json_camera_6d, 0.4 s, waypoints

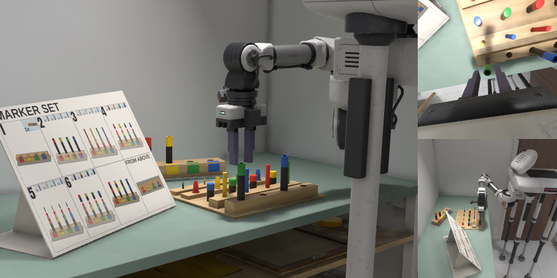R 72 43 1537, 0 99 16, 76 -10 64, 34. Base. Camera 429, 1 -99 -17
{"arm": {"position": [0.072, 0.043, 1.537], "rotation": [-0.650, -0.124, 0.750, 0.760, -0.102, 0.642], "gripper": 0.034}, "base": [0.000, 0.000, 0.000]}

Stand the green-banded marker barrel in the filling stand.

{"arm": {"position": [0.072, 0.067, 1.540], "rotation": [-0.650, -0.124, 0.750, 0.760, -0.102, 0.642], "gripper": 0.034}, "base": [0.000, 0.000, 0.000]}
